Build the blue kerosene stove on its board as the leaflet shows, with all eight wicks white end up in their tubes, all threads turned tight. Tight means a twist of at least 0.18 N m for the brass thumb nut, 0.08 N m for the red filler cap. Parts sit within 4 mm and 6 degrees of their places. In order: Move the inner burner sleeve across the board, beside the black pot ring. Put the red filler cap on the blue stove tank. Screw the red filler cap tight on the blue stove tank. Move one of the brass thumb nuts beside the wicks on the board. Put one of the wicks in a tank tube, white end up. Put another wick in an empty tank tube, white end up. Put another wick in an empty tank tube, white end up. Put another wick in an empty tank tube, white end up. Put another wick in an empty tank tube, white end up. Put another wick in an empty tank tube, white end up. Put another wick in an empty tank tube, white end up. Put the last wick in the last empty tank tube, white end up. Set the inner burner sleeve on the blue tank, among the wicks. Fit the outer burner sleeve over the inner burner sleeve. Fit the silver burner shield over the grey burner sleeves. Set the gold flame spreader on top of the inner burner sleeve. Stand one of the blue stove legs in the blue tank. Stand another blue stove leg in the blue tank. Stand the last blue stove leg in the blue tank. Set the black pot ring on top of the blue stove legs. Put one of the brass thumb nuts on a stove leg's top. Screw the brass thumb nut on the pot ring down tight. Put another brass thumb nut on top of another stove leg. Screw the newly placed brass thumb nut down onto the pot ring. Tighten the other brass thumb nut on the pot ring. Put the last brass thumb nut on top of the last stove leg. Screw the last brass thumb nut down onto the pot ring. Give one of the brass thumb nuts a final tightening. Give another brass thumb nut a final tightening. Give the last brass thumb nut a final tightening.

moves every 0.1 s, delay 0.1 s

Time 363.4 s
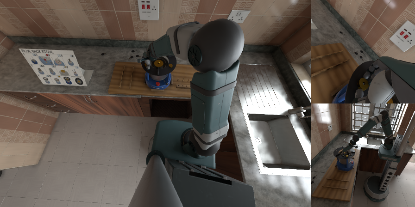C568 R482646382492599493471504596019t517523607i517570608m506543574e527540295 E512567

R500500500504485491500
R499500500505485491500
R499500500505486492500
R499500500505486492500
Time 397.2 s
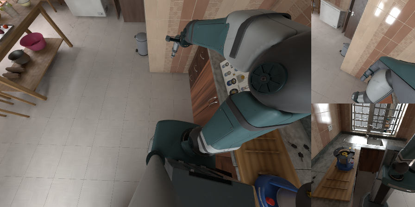C568 R524616379478598503517501598019t515523625i515571625m506543574e543529269 E512567

R501500500 B500500458
B500500450
R501500500 B500500444
B500500437
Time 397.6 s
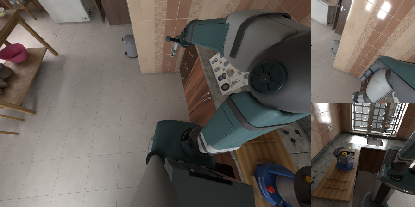C568 R524616379478598503517501598019t515523625i515571625m506543574e543529269 E512567

R501500500 B500500432
B500500427
B500500423
R501500500 B500500419
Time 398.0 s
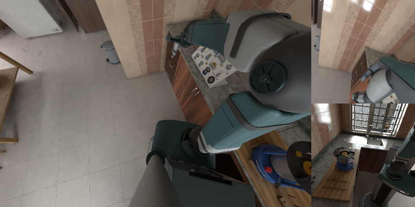C568 R524616379478598503517501598019t515523625i515571625m506543574e543529269 E512567

B500500416
B500500415
B501500414
B501500415
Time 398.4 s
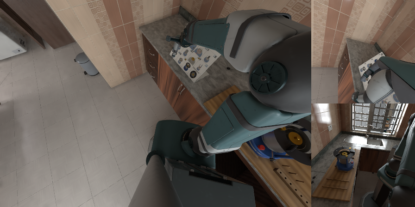C568 R525616379478598503517501598019t515523625i515571625m506543574e542529269 E512567

B500500416
B500500417
B500500419
B500500423
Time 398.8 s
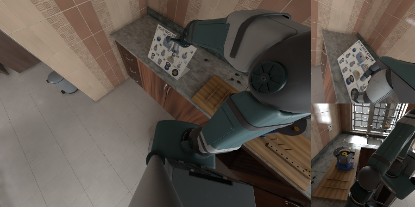C568 R525616379478598503517501598019t515523625i515571625m506543574e542529269 E512567

B500500427
B500500432
B500500438
B500500444
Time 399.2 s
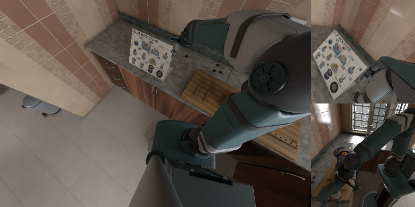C568 R524616379478598503517501598019t515523625i515571625m506543574e543529269 E512567

R500500500 B501500451
B500500458
R500500500 B500500466
B500500474
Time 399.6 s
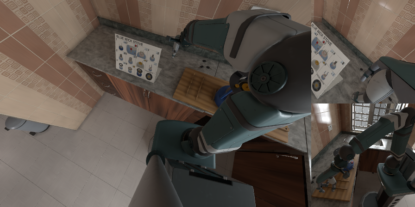C568 R524617379478598503517501598019t515523625i515571625m506543574e543529269 E512567

B500500483
R499500500 B500500491
hold
hold
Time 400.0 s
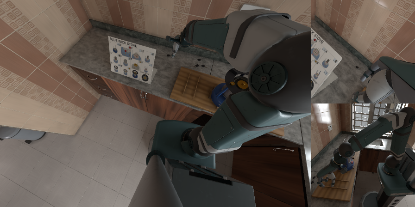C568 R524616379478598503517501598019t515523625i515571625m506543574e543529269 E512567

hold
E491497
E468491
E436481
E402471
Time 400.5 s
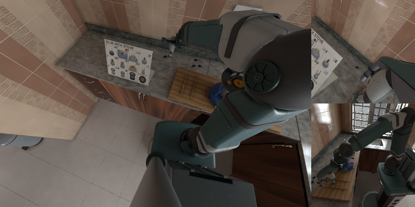C567 R514617381478598501511501599019t515523625i515571625m506543574e541529272 E508566

E375463
E360458
E358458
E371461
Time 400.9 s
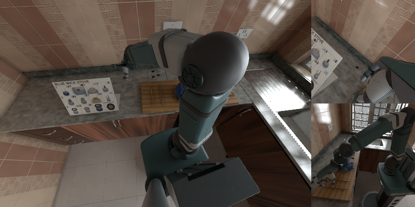C557 R430620363481598489454501589019t515523625i515571625m506543574e512532287 E474556

E396469
E432480
hold
hold
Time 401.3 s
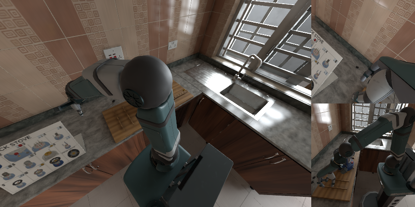C551 R388622331486598483426501568019t515523625i515571625m506543574e492534288 E454550

hold
hold
hold
hold
R509497502500501500500
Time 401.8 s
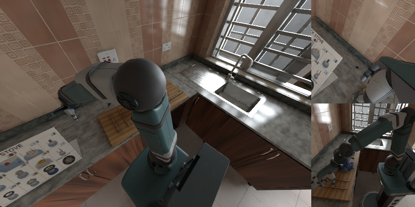C550 R385622328486598483424501566019t515523625i515571625m506543574e490535288 E452550

R518495505500503500500
R529495513499507501500
R537498523499511501500
R541502532499513500500
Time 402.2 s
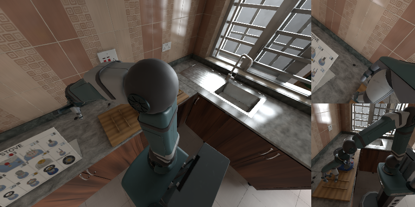C550 R394621332484597483429501571019t515523625i515571625m506543574e495534286 E452550

R542504536499515500500
R543505538498516501500
R544505540499517501500
R545505540499517501500
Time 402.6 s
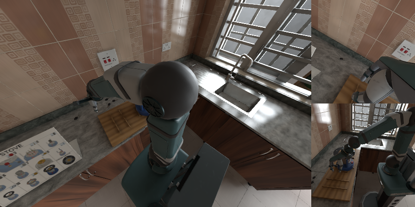C550 R411622345479597485446502584019t515523625i515571625m506543574e503533282 E452550

R545505540499517500500
R545505540499517500500
R546505540499517501500
R546505540500517501500
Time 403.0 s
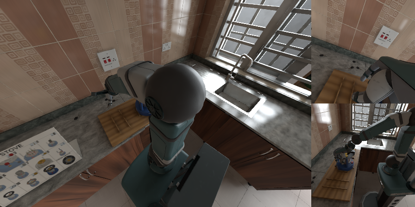C550 R431624362473596489471503596019t515523625i515571625m506543574e505533280 E452550

R547505540500517501500
R547505540500517501500
R546505540500517501500
R547505540499517501500
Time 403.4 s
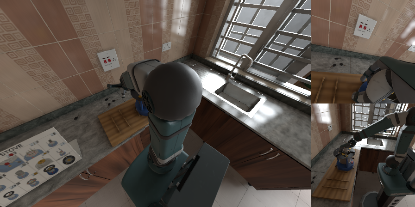C550 R446626376469595494492503600019t515523625i515571625m506543574e504533281 E452550

R547505539500517501500
R547506539500516501500
R547505539500515501500
R547505539500515501500
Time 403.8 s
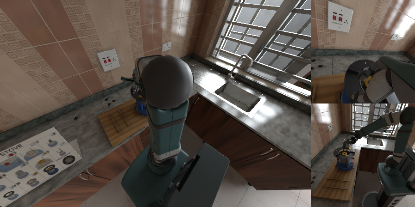C550 R464628391466594501515505599019t515523625i515571625m506543574e502533288 E452550

R547505538501514502500
R547505538501514502500
R546505538500513501500
R546506538500513501500
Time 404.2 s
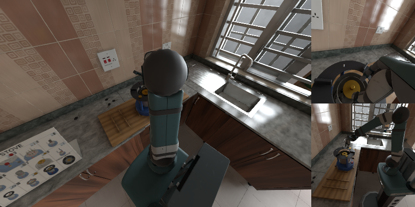C550 R482630407465593508535506593019t515523625i515571625m506543574e502535298 E452550

R546506537501512502500
R546505537501512502500
R546505537501511501500
R546505537501511501500
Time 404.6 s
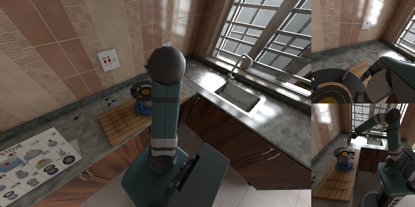C550 R500632422464592514550507586019t515523625i515571625m506543574e504538310 E452550

R546505537501510502500
R545505537501510502500
R545507537501510502500
R545511535501509501500
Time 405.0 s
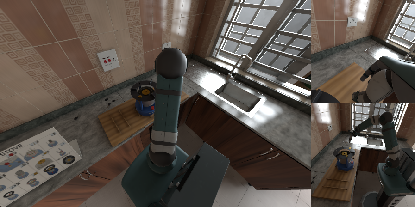C550 R520635439464591520564508577019t515523625i515571625m506543574e511546326 E452550

R544517532501508501500
R541527527501507501500
R538536522501506500500
R536542517501505500500
